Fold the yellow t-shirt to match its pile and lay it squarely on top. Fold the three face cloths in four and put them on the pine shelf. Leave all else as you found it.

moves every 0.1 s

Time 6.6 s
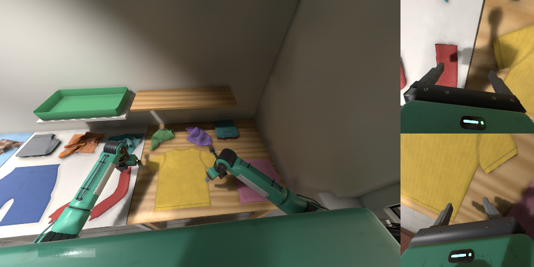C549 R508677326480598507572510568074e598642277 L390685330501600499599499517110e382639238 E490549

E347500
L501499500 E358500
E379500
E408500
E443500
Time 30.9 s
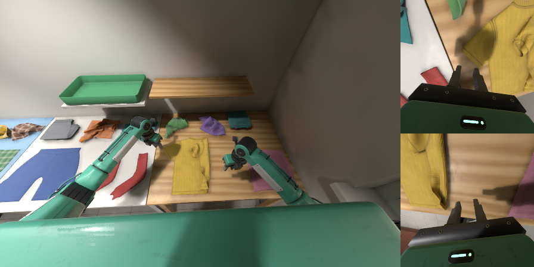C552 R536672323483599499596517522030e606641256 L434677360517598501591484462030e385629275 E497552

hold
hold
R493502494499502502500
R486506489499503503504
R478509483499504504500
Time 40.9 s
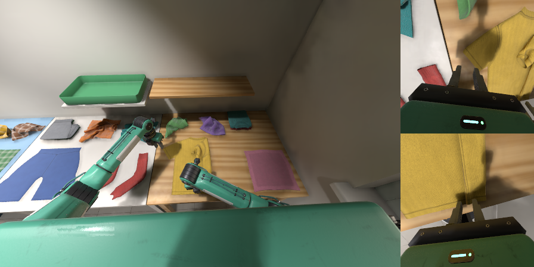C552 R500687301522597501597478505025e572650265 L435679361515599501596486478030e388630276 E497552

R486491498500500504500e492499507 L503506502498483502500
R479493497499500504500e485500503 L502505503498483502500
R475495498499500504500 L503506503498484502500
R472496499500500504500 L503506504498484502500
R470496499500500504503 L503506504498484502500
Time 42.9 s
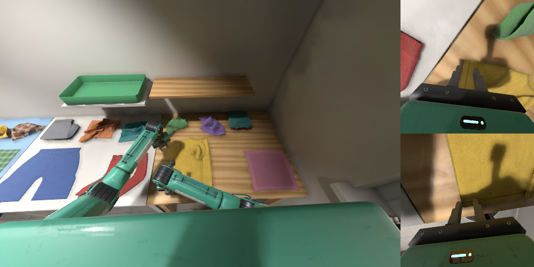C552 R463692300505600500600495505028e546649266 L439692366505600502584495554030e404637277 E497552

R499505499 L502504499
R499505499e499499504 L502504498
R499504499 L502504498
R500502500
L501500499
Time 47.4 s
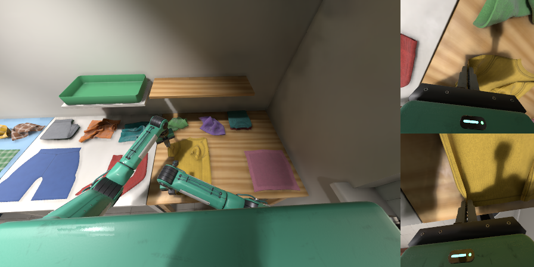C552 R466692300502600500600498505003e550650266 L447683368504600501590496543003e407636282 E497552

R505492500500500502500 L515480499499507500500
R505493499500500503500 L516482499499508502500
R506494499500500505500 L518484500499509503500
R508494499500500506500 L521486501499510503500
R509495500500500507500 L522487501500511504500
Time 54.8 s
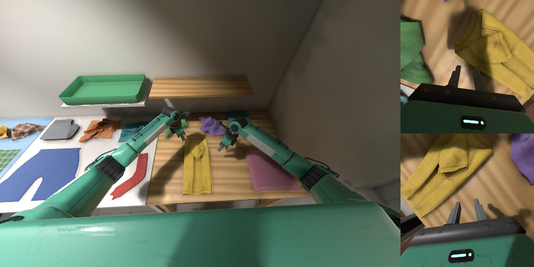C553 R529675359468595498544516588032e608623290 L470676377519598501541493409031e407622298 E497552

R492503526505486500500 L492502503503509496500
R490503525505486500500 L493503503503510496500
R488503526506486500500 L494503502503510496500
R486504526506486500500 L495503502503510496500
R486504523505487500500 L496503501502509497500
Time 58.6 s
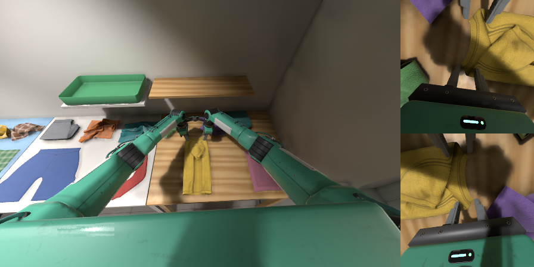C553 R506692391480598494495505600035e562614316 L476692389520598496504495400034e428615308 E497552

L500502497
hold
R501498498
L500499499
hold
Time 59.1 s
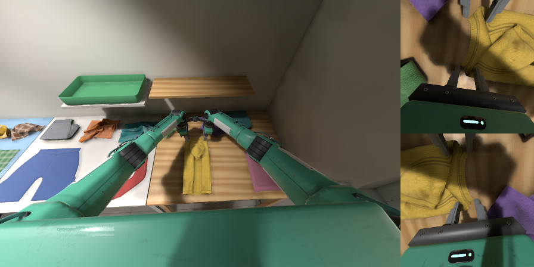C553 R506694391481598493495507600035e561614316 L476694389519598494504493400034e429615309 E497552

hold
hold
hold
R499501498 L500500498
R499502498 L500501498
R500502498 L500502498
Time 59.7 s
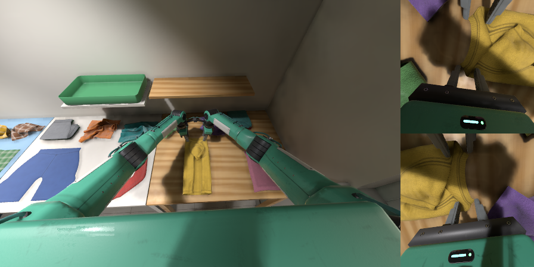C553 R506694390481598493495507600035e560614316 L476694389519598494504493400034e430615309 E497552

R500502499 L500502498
R500502498 L501502498
R500501498 L501502498
R500502498 L500502498
R500502498
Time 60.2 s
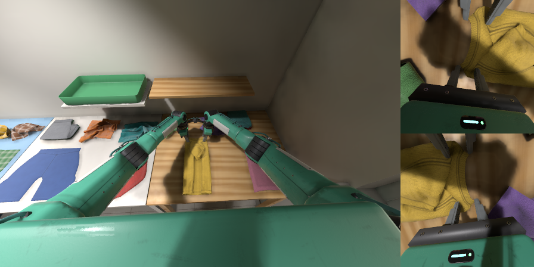C553 R506696391481598493495507600035e559614316 L477696389519598494504493400034e431615309 E497552

R500502499
R500502498500500500496 L501502498500500500497
hold
R500502497500500500495 L501502497500500500494
R500502497 L500502497
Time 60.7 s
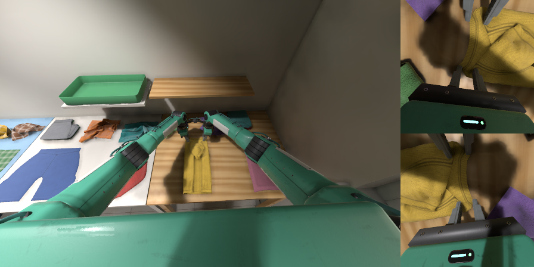C552 R506696391481598492495507600026e558614317 L477696389519598494504493400027e431615310 E497552

R500502497500500500496 L500502497500500500495
R500502496 L500502496
R500502496500500500495 L500502496501500500495
R501502496 L500502496
R501502496501500500496 L500502496500500500496
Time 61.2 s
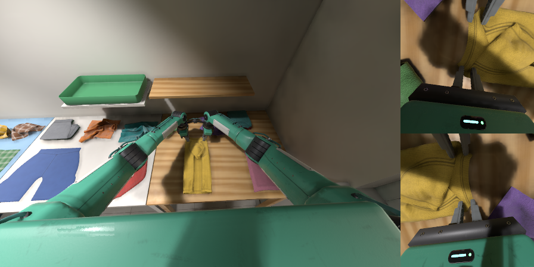C553 R505696390481598492495507600017e559614316 L477696388519598494504493400017e430616309 E497552

R501503496 L500502496
R501502496500500500496 L500502496500500500496
L500502495
R501502497500500500497 L499503496500500500497
R501502496 L499502496
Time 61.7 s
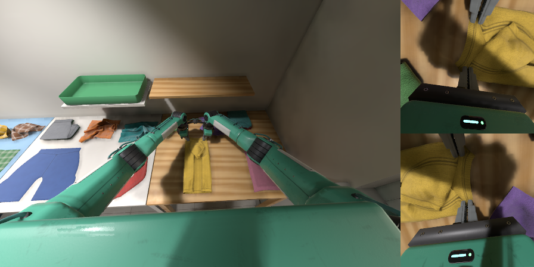C553 R506696389481598492495507600005e561615316 L477695387519598494504493400002e429617308 E497552

R501502496 L500502496
L500503496
R501502496
L499502496
hold
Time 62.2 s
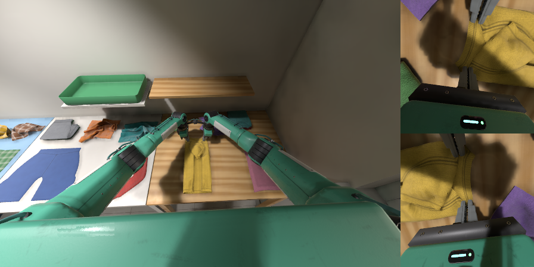C553 R506696388481598493495507600005e562616315 L477695386519598494504493400002e428617308 E497552

R500503498
L500502498
R501502498 L500503498
hold
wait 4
R500501497 L500501497
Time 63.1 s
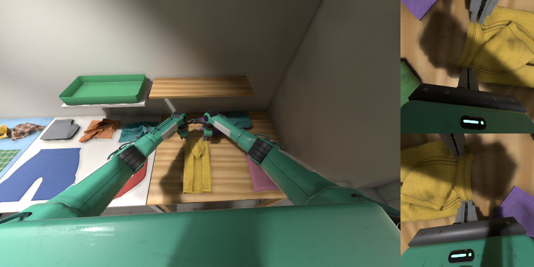C553 R506696388481598492495507600005e562616315 L477695386519598494504493400002e428617308 E497552

R501496495501500500500 L500496495501500500500
R501489492502500500500 L500490492502500500500
R501484490503500500495 L500485491503499500500
R500483490503500500500 L501483490503499500500
R501484491503500500500 L500483491503500500500
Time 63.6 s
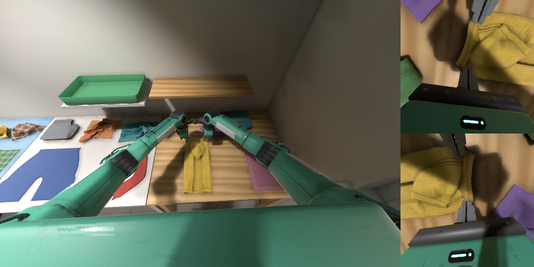C553 R506690384481598496495503600002e570618312 L477690383519598498505497400002e421620304 E497552

R501485492503500501500 L500485492503500500500
R500490494 L500491495
hold
hold
hold
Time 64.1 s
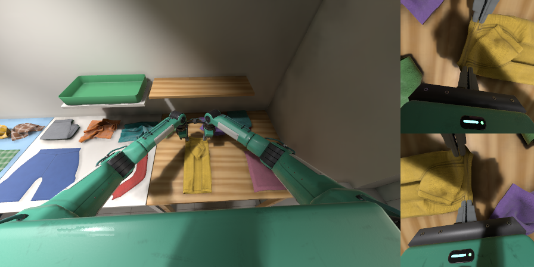C553 R506687382481598499495500600002e574619311 L477687381519598500505499400002e417621302 E497552

hold
hold
R501494496501500500500 L500493496501500500500
R501488492502500500500 L500487492502500500500
R501482487502500500500 L500482487502500500500
R501478483503501500500 L500478482503500500500
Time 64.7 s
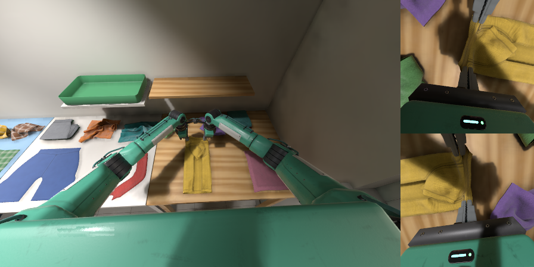C553 R506682379481598501495498600002e578619310 L477682378519598502505501400002e413622300 E497552

R502477480503501500500 L501477480503500500500
R502478479503500500500 L501478480503499500500
R502480480503500500500 L501479480503499500500
R501481479503500500500 L500481479503500500500
R501481477504500500500 L501482478504500500500
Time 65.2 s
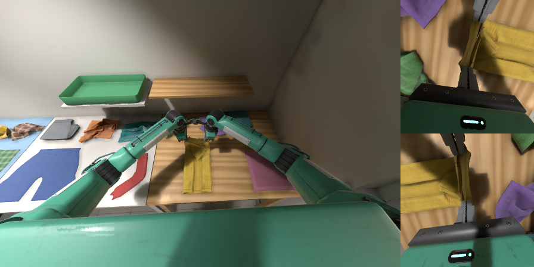C553 R507671369481598507496492600002e589620306 L477671368519598509506508400002e404624295 E497552

R501482476505501500500 L501482476505500500500
R501482475505501501500 L501481474505499500500
R502482474505500501500 L502481474505499500500
R502484473505500500500 L502484474505500500500
R501486473506501500500 L502487473506500500500
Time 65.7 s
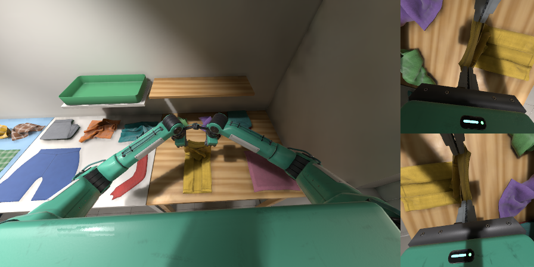C553 R508662356480597517497482598002e597621300 L478661355519596518507518402002e396626288 E497552

R501490473506501500500 L501491473506499500500
R501495473506500500500 L501495473505499501500
R502500474506500501500 L501499473506500501500
R502505474506501501500 L502504473507500500500
R502509473506501500500 L501509473507499500500
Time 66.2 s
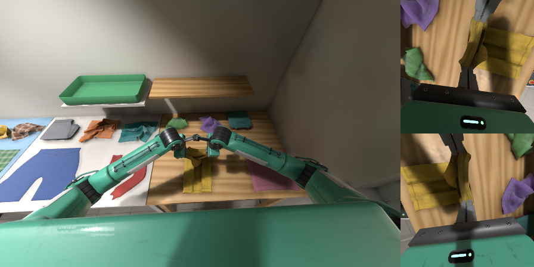C553 R508660342480594528498471596002e604624293 L479660341518594530507529405001e390629279 E497552

R501512473507501500500 L502513473506499500495
R501515473507501500500 L501515474506500501500
R501513479506500501500 L501513479506500501500
R500507489 L501507489503500500500
R500501497
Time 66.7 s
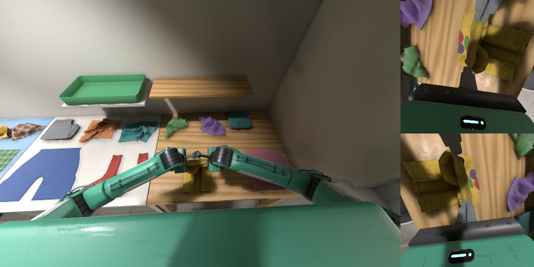C552 R509666332479590538499461592002e608628284 L480666330517590539508538408000e387633270 E497552

hold
L499499500
hold
hold
hold
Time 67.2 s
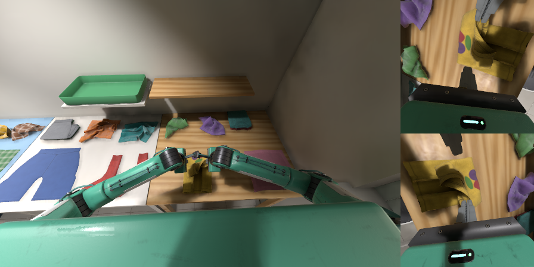C552 R509666332479590537499462592002e608628284 L479666330517591539508538408000e387633270 E497552

hold
hold
hold
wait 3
L499500495501497499510
L497500491501493497509
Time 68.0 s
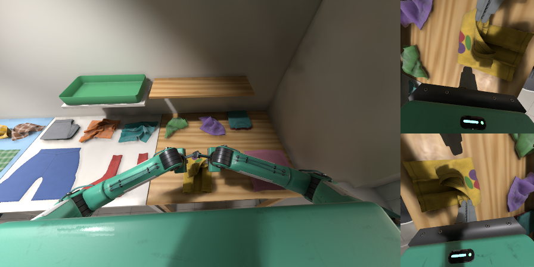C552 R509666331479590537499462592002e608628284 L479666330517590540510538408000e387634269 E497552

L495500486502489495500
L494500484503486495504
L495502483503484494500
L497502484503484494505
L498503485503485494500
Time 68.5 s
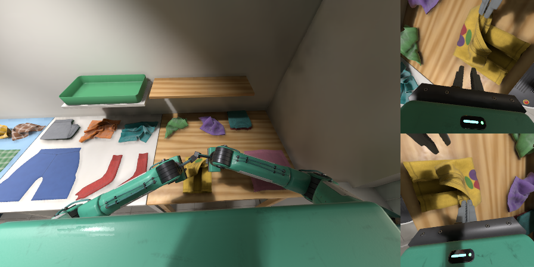C552 R509666332479590537499462592002e608628284 L477667322515587548536540416017e386638257 E497552

L499503486503485494504
L500504487503485494500
L501505487503485494503
L503509488504485494500
L506513489504485493503
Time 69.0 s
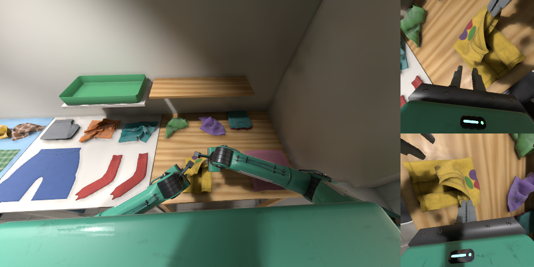C552 R509666332479590537499462592002e608628284 L477670316510582556563539432024e391644243 E497552

L509516489504485493500
L510518490505485493503
L511519491505486493500
L510518493505487493500
L507516498504489494500
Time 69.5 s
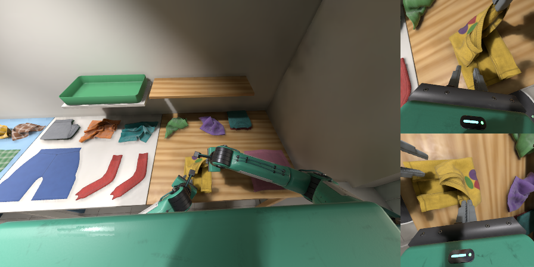C552 R509666332479590537499462592002e608628284 L482680311504577564583533455030e400649229 E497552

L505513504502492496500
L503509513501496498500e508503508
L502507521501498499503e505502516
L500505521
L500503516
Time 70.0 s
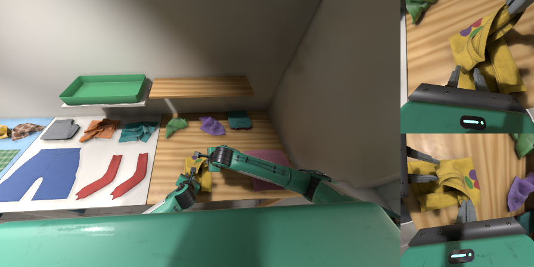C552 R509666332479590537499462592002e608628284 L484685318501575566588531463033e405650232 E497552

L501500508
L500499502
hold
L499499499500501500487
hold
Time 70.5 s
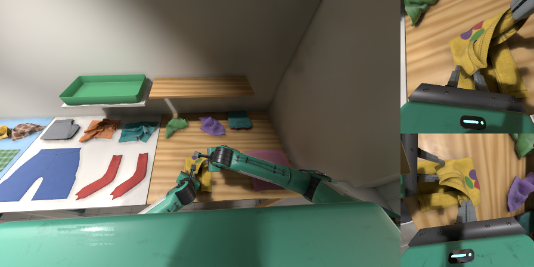C552 R509666332479590537499462592002e608628284 L484686321502575566587531463027e405650234 E497552

L500499499500500500500
hold
hold
L500500499500500500490
L500500499500500500490
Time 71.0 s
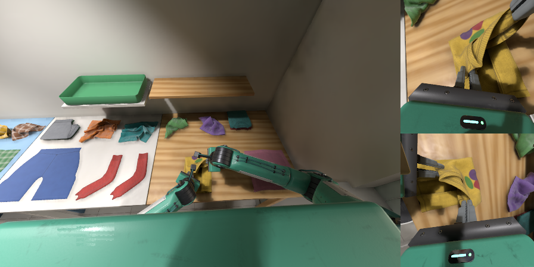C552 R509666332479590537499462592002e608628284 L484686321502575566587531463010e405650234 E497552

L500499499500500500495
L499499499500500500495
hold
hold
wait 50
L501500500
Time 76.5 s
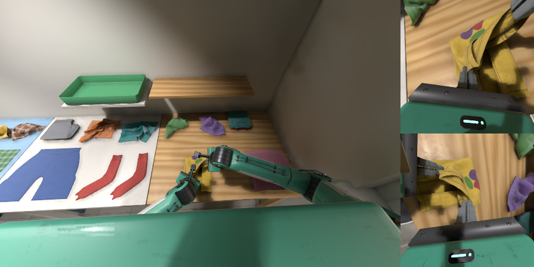C552 R509666332479590537499462592002e608628284 L484686321502575566587531463002e405650233 E497552

hold
hold
hold
R500500498501500500500 L499497498500503502500
R500501497 L499496497500506504500
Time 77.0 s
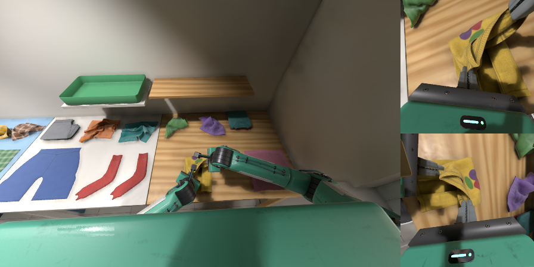C552 R509667331479590538499461592002e608628284 L484685321502575566586532460002e405650234 E497552

R500502495502500500500 L499495496500509505500
R500503494503500501500 L500495495500512506500
R500504493 L499494495500513507500
R500505492502501500500 L499495494500513508500
R500505492503501500500 L499496494500513508500
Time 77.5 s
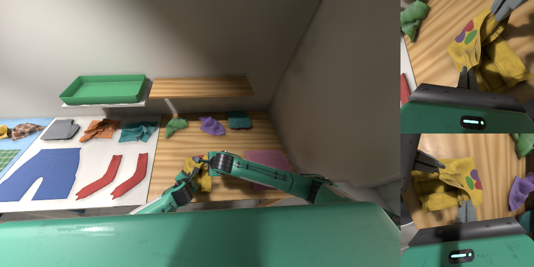C552 R509669329479589540500459591002e609630281 L484683319507576565572541444002e398648238 E497552

R500505491 L500497493500513508500
R500507491502500501500 L500498493500513508500
R500507490503500501500 L500498493500513507500
R501507490 L500498493500514507500e486492513
R500507490503501501500 L500499492500513507500e488492513
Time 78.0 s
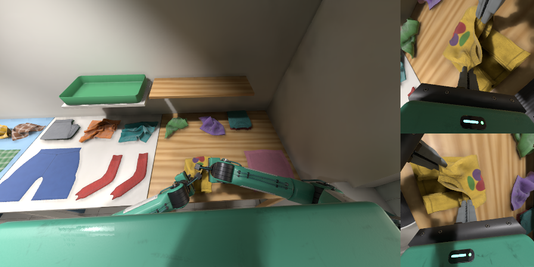C552 R509673324478587545501454589002e610631276 L484682315513577562547551428002e392644243 E497552

R500509489503501501500 L500500492501510506500
R500509488503500501500 L500501491501508504500
R501510487504500501500 L501502490501507503500
R501510488504500501500 L501502491502507503500
R501512487504500501500 L500504490502507504500
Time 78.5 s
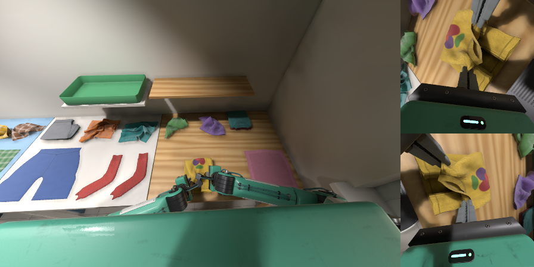C552 R509678318477584550502449586002e612634269 L484683311516577562533555424002e388642245 E497552

R500513486504500501500 L500505489501507504500
R500514485504500501500 L500506489501506503500
R501514485503500501500 L501507488501506503500
R501514485503500501500 L501508488501506503500
R501512486503501501500 L501507490501506503500
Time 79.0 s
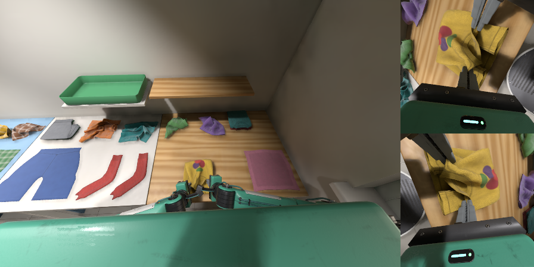C552 R510687310475580555503444583002e613636261 L484688305519576562519559421002e385641244 E497552

R500510489503501501500 L500506492501505502500
R500506492 L500504494501503501500
R500503495 L500502496
hold
hold
hold
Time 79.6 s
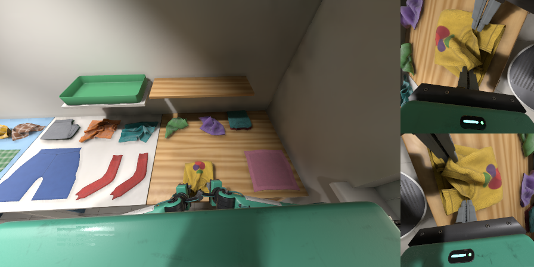C552 R510689308475578557504442581002e613637257 L484689304520576562515560421002e384640243 E497552

hold
hold
R500500500
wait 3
R500498499502500500500 L497497498501500501500
R500497498 L495496498
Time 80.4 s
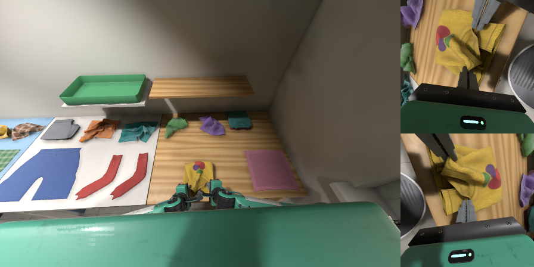C552 R510689308475578558504441581002e613637257 L483689303519576562515560422002e384640243 E497552

R499496495503501499500 L493495497502500502500
R499496494504501498500 L491495497502499502500
R499498493505501498500 L492497496502499502500
R500500493505501499500 L494499496502499502500
R500501493504501500500 L496501495503499501500
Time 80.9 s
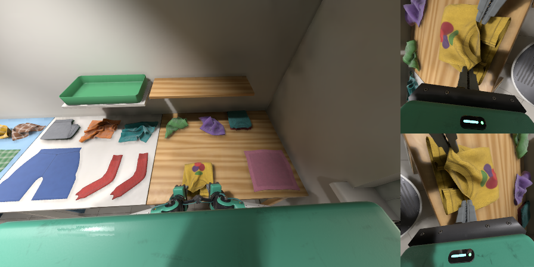C552 R510688305477574563503436577002e612638254 L480687302516574565514563424002e382639241 E497552

R500502492504501500500 L498502495503500500500
R500503493504500500500 L499503495502500500500
R500503495 L499503496
R500501497501500500500 L500502498501500500500
L500500499
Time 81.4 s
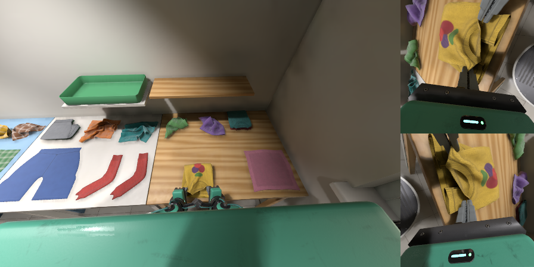C552 R509690303478571567504432573002e612639251 L479689300516572567514566426002e381639239 E497552

hold
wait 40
R501500500 L500499500
R501500502 L501499502 B498501500
R501499504e501498506 L501499504 B496501500
R501499505 L501499505 B494502500
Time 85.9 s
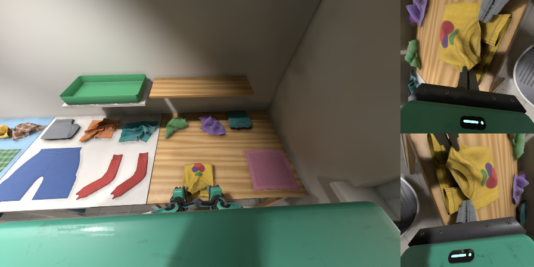C552 R510690304478571567504432573002e612639252 L479689302516572567514566426002e382639239 E497552

R502499507 L502499507 B492502500
R503499509 L503500509 B490503500
R503499511 L503500510e504501511 B488503501
R503500512 L503499511 B487503501
R503500513 L503499513 B486503500
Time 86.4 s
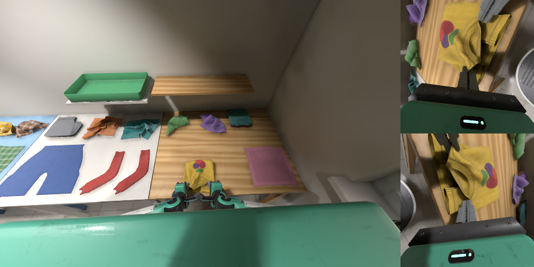C552 R511690310478571567504432573002e613638256 L481689308516572567514566426002e384640244 E497552

R504499514 L503499514 B485504500
R504498515 L504499515 B485505501
R503499514 L504499514 B485504501
R503499515 L503500515 B485504500
R504499515 L503500515 B485504500
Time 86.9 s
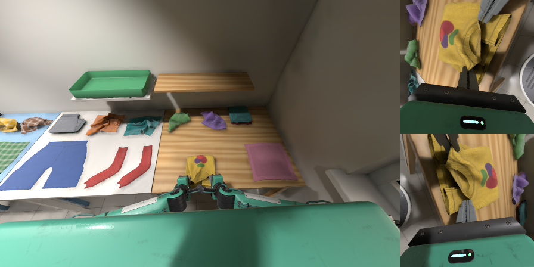C552 R513690318478571567504432573002e614636260 L483689316516572567514566426002e387641249 E497552

R504499513 L503499514 B485504500
R503500512 L503499512 B486504501
R503499512 L503499511 B487504501
R502499511 L503499510 B489503500
R502500509500501500500 L502499509 B491502500
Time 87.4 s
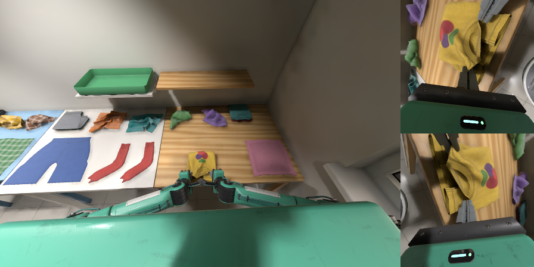C552 R515690325478571567504432573002e614635263 L485689323516572567514566426002e389641253 E497552

R502499507 L502499507 B493502500
R502499505e501497507 L502499506 B494502500
R501499503e501497506 L501499504 B496501500
B498501500
hold
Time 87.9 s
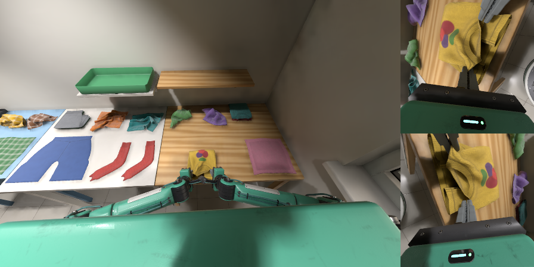C552 R516690327478571567504432573002e614634264 L485689325516572567514566426002e390641254 E497552

hold
hold
R500499496 L500499496500500500497
R501499493 L500499492
R501499489 L501499488
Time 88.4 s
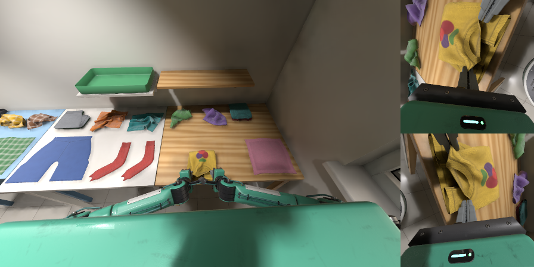C552 R516690325478571567504432573002e615634263 L485689323516572567514566426002e390641253 E497552

R501499487 L501500486
R501500486 L501500484
R502500486 L501500484
R502499486 L501499485
R501499486 L501500484
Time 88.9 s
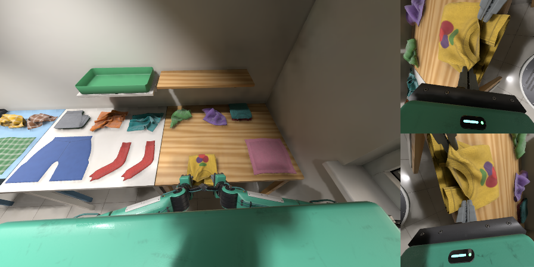C552 R517690318478571567504432573002e616634259 L486689315516572567514566426002e389642249 E497552

R501500487 L501500485
R501500488 L501499487
R500499491 L500500490
R500499494 L500500493
R500499496 L500499496
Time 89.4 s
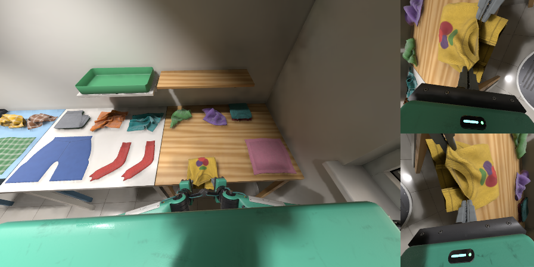C552 R517690314478571567504432573002e617635256 L486689310516572567514566426002e389643245 E497552

L500499498
hold
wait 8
R500500497 L500500498
R500501495501500500500 L500501496501500500500
R501501494 L500501495
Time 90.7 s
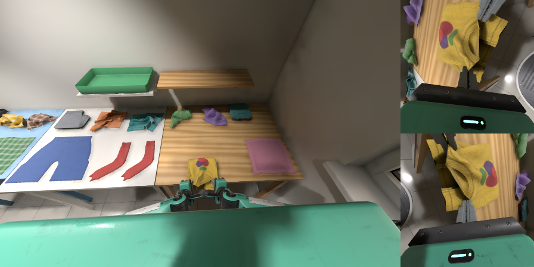C552 R517690313478571567504432573002e617635255 L486690309516572567514566426002e389643244 E497552

R501501494501500500522 L500500495502500500522
L500500496
hold
hold
R499499499
